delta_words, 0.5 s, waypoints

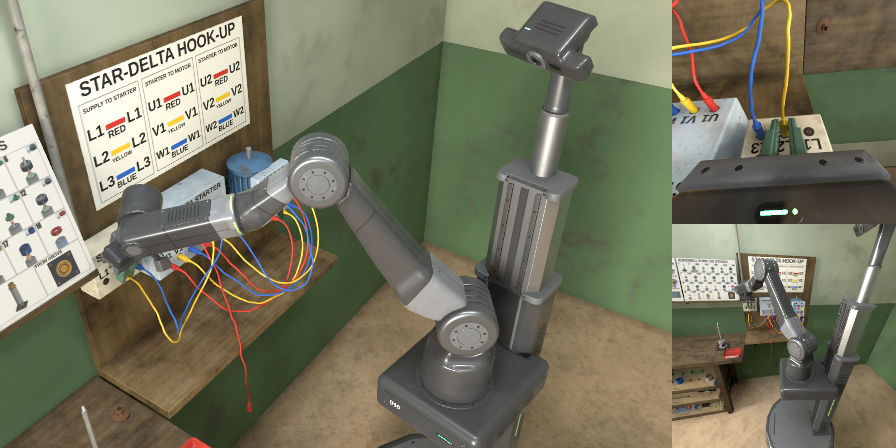R -445 884 1084, -36 90 24, -55 0 -83, 11. Base. Camera 1903, 0 57 82, 100 0 0

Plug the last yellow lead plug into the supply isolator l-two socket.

R left 2 down 1 tipleft 1 open 15 B500500500
